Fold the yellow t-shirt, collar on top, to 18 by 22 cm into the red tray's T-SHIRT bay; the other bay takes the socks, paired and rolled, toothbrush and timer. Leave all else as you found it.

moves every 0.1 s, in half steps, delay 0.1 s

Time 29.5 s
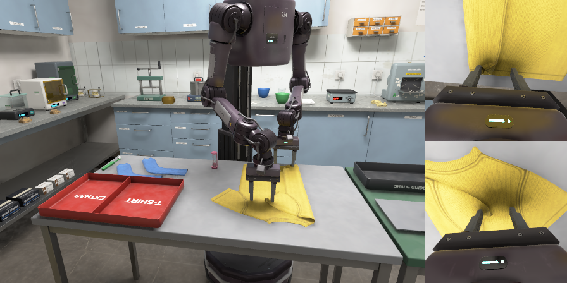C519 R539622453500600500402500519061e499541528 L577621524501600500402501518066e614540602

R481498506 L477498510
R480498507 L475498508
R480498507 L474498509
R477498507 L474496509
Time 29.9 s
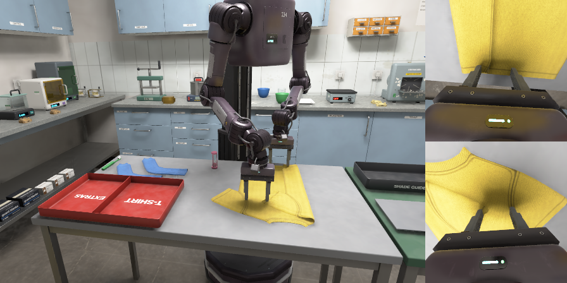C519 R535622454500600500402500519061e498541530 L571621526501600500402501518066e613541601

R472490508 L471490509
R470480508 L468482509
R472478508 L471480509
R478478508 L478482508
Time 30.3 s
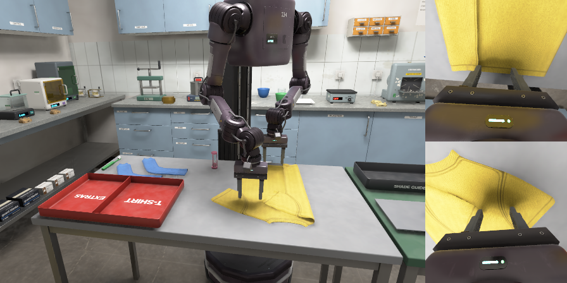C519 R529619455501600500402501519061e498540535 L565618527501600499402501518066e613541600

R488486505 L488490505
hold
hold
hold
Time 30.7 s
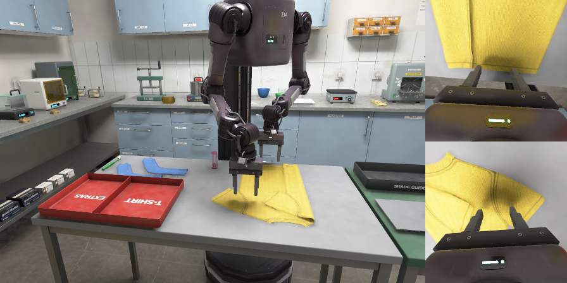C519 R526617455501600500402501519061e499540536 L563616528501600499402501518066e613541600

hold
R488498505500500500495 L487500506500500500495
R477500507500500500490 L472500508500500500487
R469500510 L462502511
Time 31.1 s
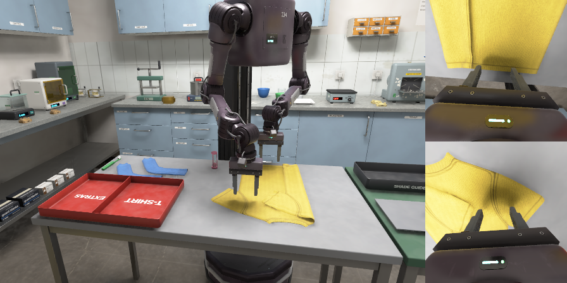C519 R525617456500600500402500519061e499540537 L561617528500600500402501518066e612541599

R464502510500500500489 L455504512500502500480
R459502511 L452504512
R461504513500500500495 L452504512500500503481
R462504511 L452506512
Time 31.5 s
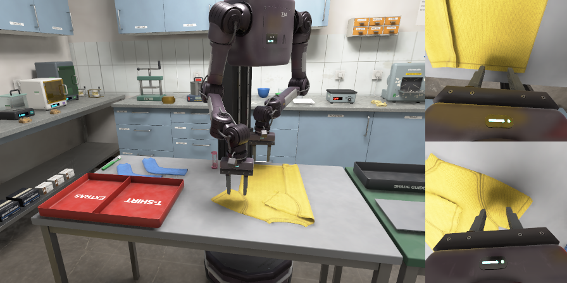C519 R516618457501600500402501519041e498539540 L551618530501600500402501519040e610542595

R464504510501500502496 L456506514500500500493
R472504508e487498500 L467506510500500500500
R481504506 L477508507
R487506506 L485508505
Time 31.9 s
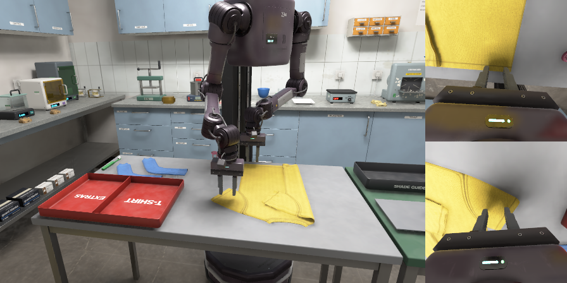C519 R509619459500600501402500518036e497538540 L542619532500600500402500518032e606543592

R492508506 L493508504
R495510504 L493510504
R497512503 L495512504
R497512503 L497512503
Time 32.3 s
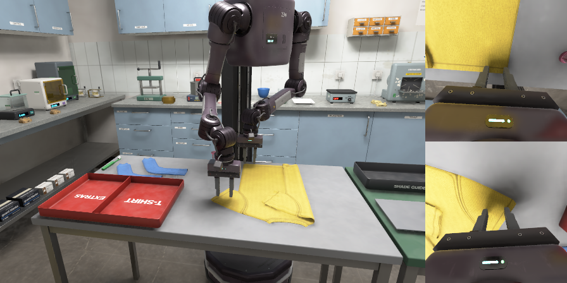C519 R508622459500600501402500518036e495538540 L540622533500600500402500519032e605543591

R497510503 L497512503
R498508501 L500510503
R500506503 L501508502
R501504502 L501506502
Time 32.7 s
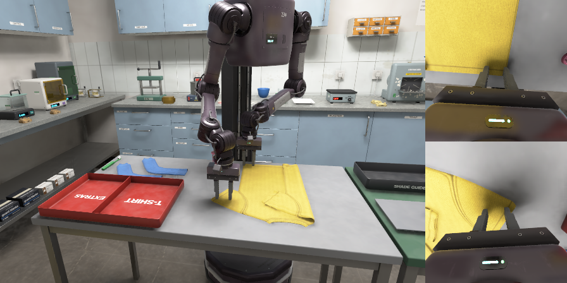C519 R507624459500600501402500519036e494538539 L539624533500600500402500518032e604543590

R500504503 L500504503
hold
hold
hold
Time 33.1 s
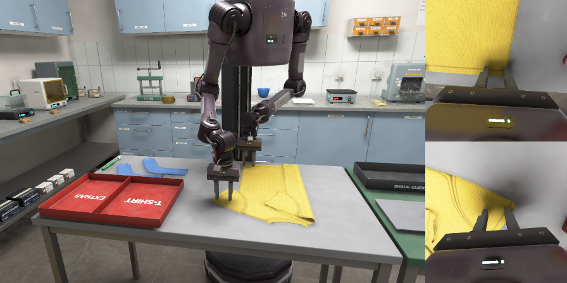C519 R507625459500600501402500518036e493538539 L539625533500600500402500518032e604543590

R501504502500500500492 L501502502500500500493
hold
hold
hold
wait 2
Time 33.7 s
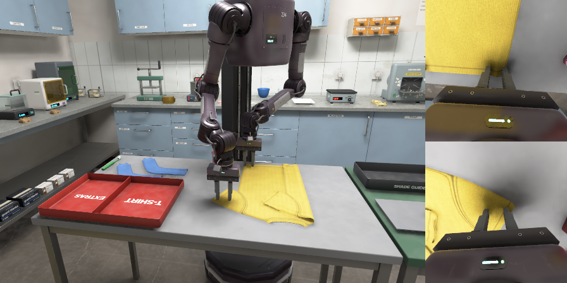C519 R507625459500600501402500518029e493538539 L540625533500600500402500518025e604543590

R500504503500500500496 L500504503500500500496
R503504503 L503504503
R504504502500500500494 L504502502500500500494
R505504503 L507502502
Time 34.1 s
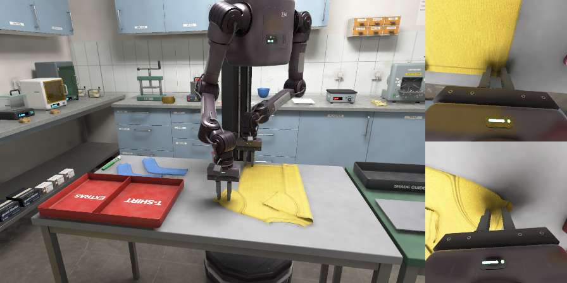C519 R508625459500600500402500518020e493538539 L540625533500600500402500518016e604543590

R507504502500500500495 L507504502500500503495
R507504502 L507504502
R507504502500500500496 L508504501500500500495
R508504501 L508504501502500499495
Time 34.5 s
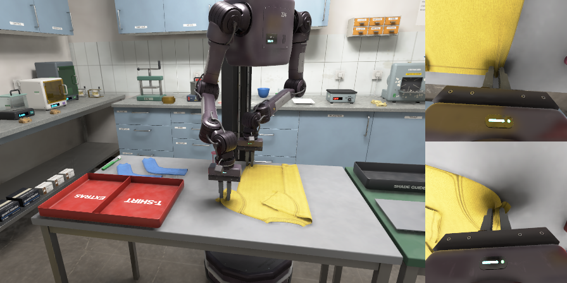C519 R508625459500600500402500518011e493538539 L541625532499600500402499518005e605543591

R508504501500500500495 L510504502
R507504502500500500495 L510504502
R507504502 L511504501
R507504502 L507504502499500498490
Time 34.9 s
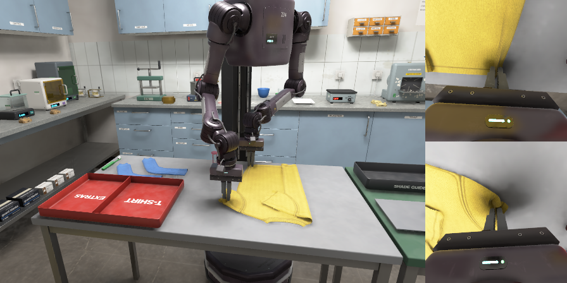C519 R510625459499600500402499518004e493538538 L542625532499600500402499518005e605543591

R508504501
R507504502 L504504502500502500500
hold
hold
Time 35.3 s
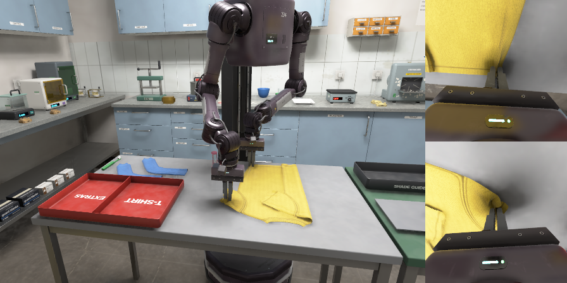C519 R511625459499600500402499518004e493538538 L543625532500600500402500519004e605543591

hold
Le509500489
Le517500480
Le516500476
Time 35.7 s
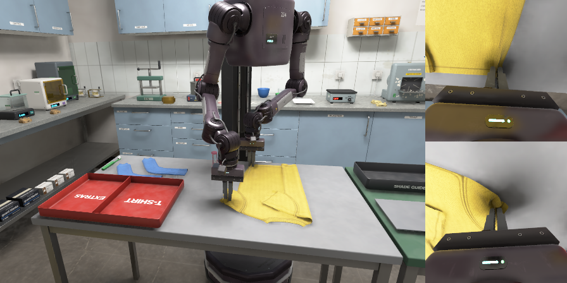C519 R511625459499600500402499518004e493538538 L543625532500600500402500519004e607543589

Le515498471
Le514496470
Le512496468
Le511496464
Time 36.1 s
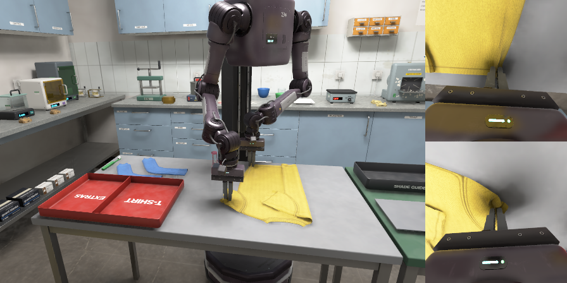C519 R511625459499600500402499518004e493538538 L543625532500600500402500519004e610542582

R501498504 L501500504e508496472
R501488504 L501496504e504498489
R500480503 L501492504
R501476502 L503490503
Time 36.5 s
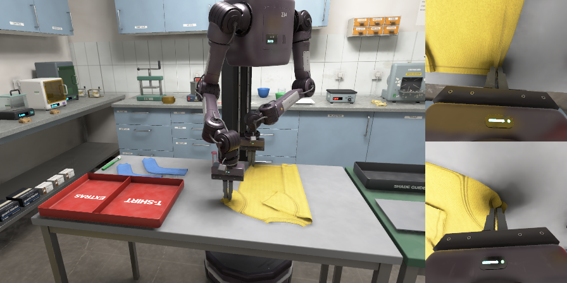C519 R511622458500600500402499518004e495538539 L543624532500600500402500519004e611542579

R507476502 L503492503
R508476501 L503492503
R511476501 L501490502
R514474498 L503490500500500503500
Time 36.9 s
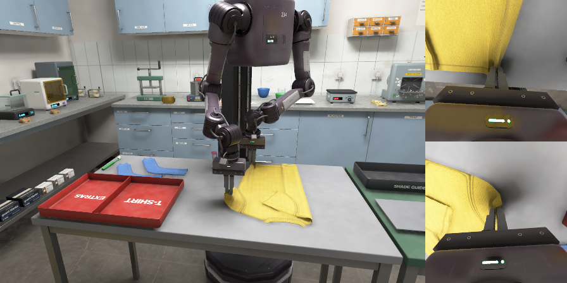C519 R513617459500600500402500518004e498539540 L543622532500600500402500519004e612542580

R517474499500500503500 L506490500501500504500
R520474499 L507490502501500507500
R523474499500500506500 L507490502502500509500
R529474497500500506500 L507490502502500512500
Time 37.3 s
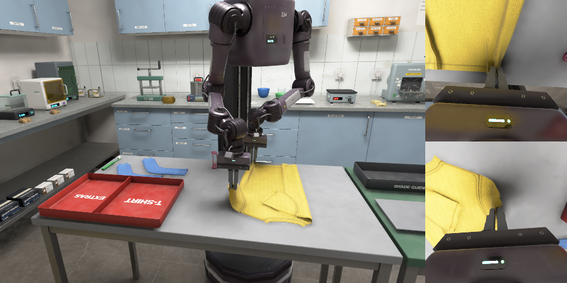C519 R517612458497600500402497518004e500539541 L544620532495600501402495519004e613542583

R531476497500500506500 L508492501502500512500
R536478496499500508500 L508492501502500514500
R539480493498500510500 L510492499503500516500
R542482493498500510500 L511494501503500519500
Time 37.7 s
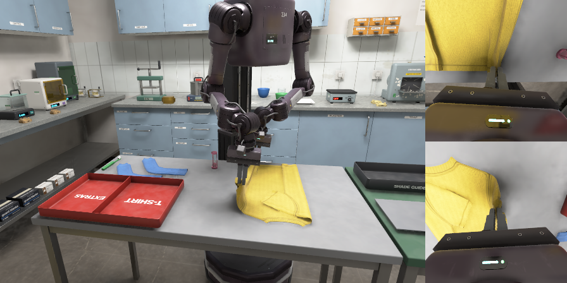C519 R525607456491600499402491518004e498539537 L547618531484599503403484518003e614542588

R543486495501500510500 L511494501504500520500
R546490495501500510500 L513494500504500520500
R547494494498500510500 L514496501504500520500
R547498494498498510500 L513498500504500520500
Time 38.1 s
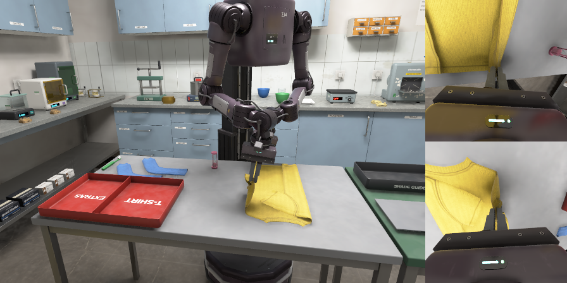C519 R535605454483599499403484519004e496541529 L549617531469595506407469518003e615542592

R544500494499498511500 L511498501504500520500
R543504495499500511500 L511498501504500520500
R541508496499500508500 L511502501503500519500
R539512496499500508500 L510504499503500516500
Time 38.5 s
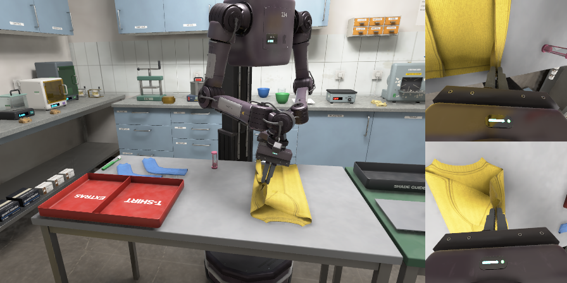C519 R545606453475597498405476518004e498541518 L552617530455589509412455517003e616541592

R536514496499500508500 L510502499503500516500
R530516495498500507500 L508502501502500514500
R529516497498500504500 L508504501502500512500
R524518498500500503500 L506504500502500509500
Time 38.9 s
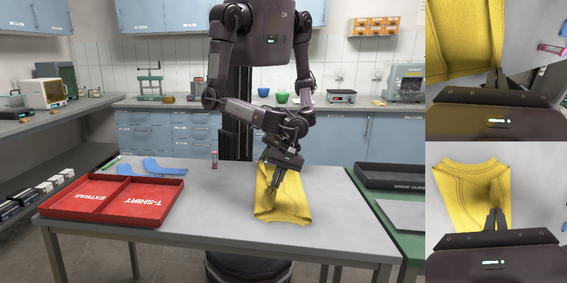C519 R552610451470595497406471518004e502541510 L554618530446584510418445516003e617541591

R520520499500500503500 L506504500
R517520499 L504504502501500504500
R513518500 L504506502
R508518501500500500500
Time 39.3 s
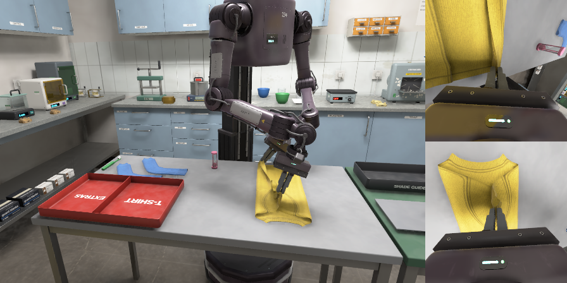C519 R556614451468595498407469518004e505541506 L555619530444582511420442515003e617541590

R507516499 L501504502
R506516500 L501504502
R504514502 L500504503
R501514502
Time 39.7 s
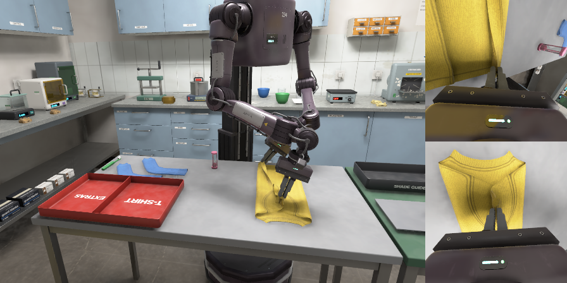C519 R557619450468595498407469518004e507541504 L555620530444582511420442515003e618541590

R500510503 L498502501
hold
hold
hold
R500498503500500500509 L501498502498500501510
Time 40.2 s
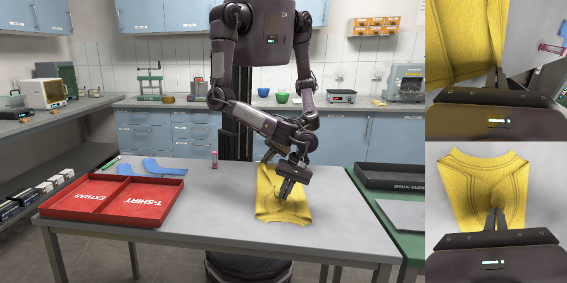C519 R557620450468595498407469518004e507541503 L555620530444582511420442515003e617541590

R504498502 L503498503500500500509
R508496501500500500519 L505496503500500500517
R510494499 L507494499
R513494500500500500511 L510494499500500500515
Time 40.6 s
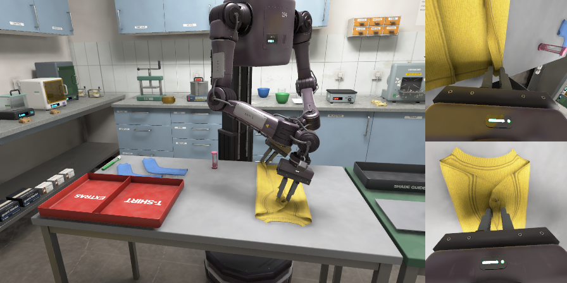C519 R559620450468595498407469518023e508541503 L556619529443582511420442515013e618541590

R513494500 L510492499
R510494499498500501510 L508492501500500500514
R508496501 L506494500
R506496500 L504496502
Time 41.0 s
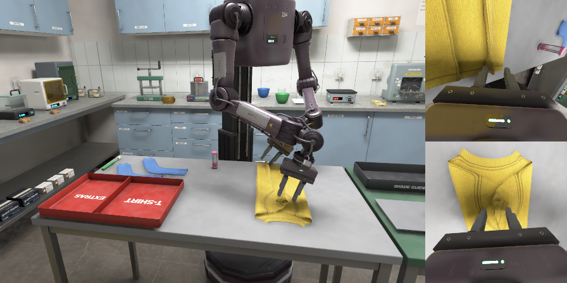C519 R561619449468595497407469519042e510540502 L558618529443582511420442515036e619541590

hold
R501498502
hold
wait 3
R495496504502500493508 L503496500499500498500
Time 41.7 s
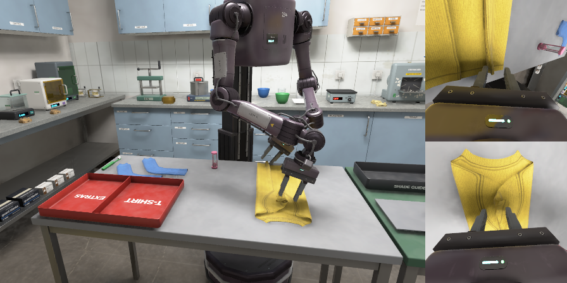C519 R562619449468595497407469519042e510540502 L559618529443582511420442515036e619541590

R490494503502500487516 L506492500498500494500
R485494505503500485500 L507490502498500491500
R484494506501500483524 L507488499498500491500
R485496505501500483500 L512486498498500488500
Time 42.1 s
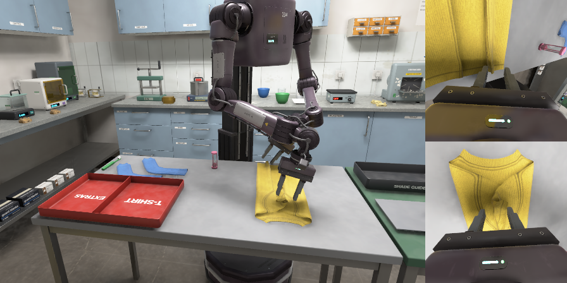C519 R560618450477597499404477518064e506542508 L560616529447584510417446516036e620540591

R488498502500500484500 L513484500498500488500
R491502502497500484500 L514484498497500487500
R494506502497500484500 L514484498497500487500
R496510501495500485500e484500509 L514484498497500487500
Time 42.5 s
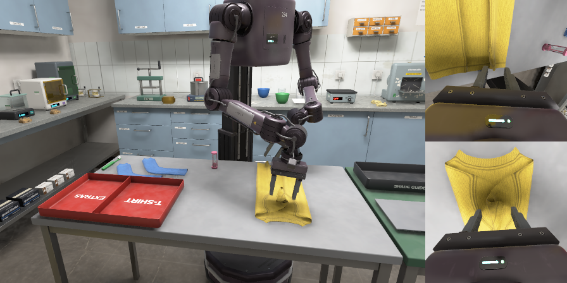C519 R557618450489599498402490518066e503542514 L563613528455589508412455517036e621540592

R497512500494500487500e481498503 L514484498497500487500
R496512501497500490500 L513484500497500487500
R497508500498500494500 L513486500497500487500
R503504500497500497500 L513488500500500487500
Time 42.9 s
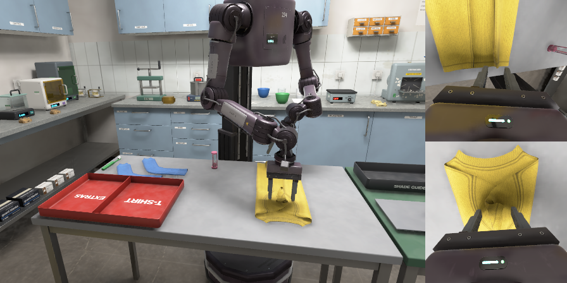C519 R557621450498600496402499518066e500542515 L566609528464593506408464518036e622540592

R508500501 L513488500500500487500
R514498498 L514488501497500487500e511496488
R519498497500500500497 L514486501497500487500e517496486
R524498498500500500497 L517486501498500486500e513496481
